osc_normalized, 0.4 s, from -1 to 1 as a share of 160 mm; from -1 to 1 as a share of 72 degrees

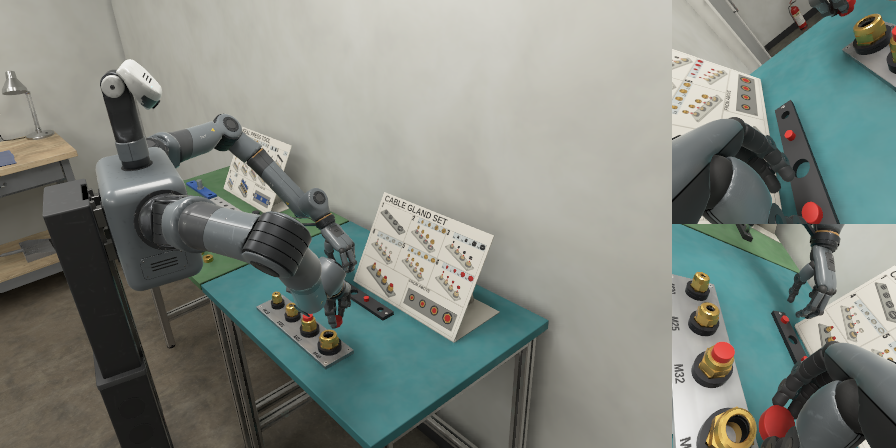R 413 -178 112, 0 0 -100, 58 81 0, 28, tips 17 24 123, 25 69 125, 6 68 125, -13 42 57. L 554 94 73, 0 0 -100, -35 94 0, 33, tips 16 -22 124, 26 -71 124, 6 -71 124, -13 -41 66. Base. Camera -4 -1247 959, 34 82 -45, 90 -43 -9

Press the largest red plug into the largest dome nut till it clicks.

[-0.104, 0.064, -0.009, 0.001, -0.001, 0.063, 0.73, 0.000, 0.000, 0.000, 0.000, 0.000, 0.000, 0.000, 0.000, 0.000, 0.000, 0.000, 0.000, 0.000, 0.000, 0.000, 0.000, 0.000, 0.000, 0.32, 0.000, 0.000, 0.000, 0.000, 0.000, 0.000, 0.000, 0.000, 0.000, 0.000, 0.000, 0.000, 0.000, 0.000, 0.000]
